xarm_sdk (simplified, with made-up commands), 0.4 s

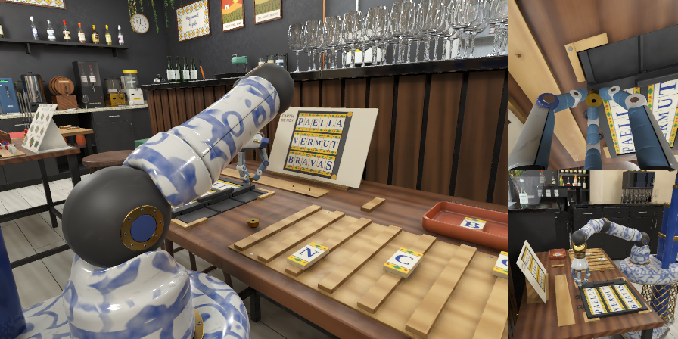R 564 313 34, 0 1 -100, -71 70 0, 19, tips 0 -18 146, 16 9 147, -15 8 146. Base. Camera -63 -344 291, 68 69 -25, 70 -71 -4
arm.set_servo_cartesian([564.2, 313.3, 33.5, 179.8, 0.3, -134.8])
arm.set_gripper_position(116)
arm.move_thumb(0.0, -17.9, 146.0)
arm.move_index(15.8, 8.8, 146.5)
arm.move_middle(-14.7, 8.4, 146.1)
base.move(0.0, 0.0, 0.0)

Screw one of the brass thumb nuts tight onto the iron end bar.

arm.set_servo_cartesian([564.4, 313.5, 26.2, 179.8, 0.3, -146.3])
arm.set_gripper_position(26)
arm.move_thumb(0.0, -8.2, 142.0)
arm.move_index(2.2, 1.4, 139.2)
arm.move_middle(-1.2, 2.1, 138.7)
base.move(-0.1, -0.1, 0.0)
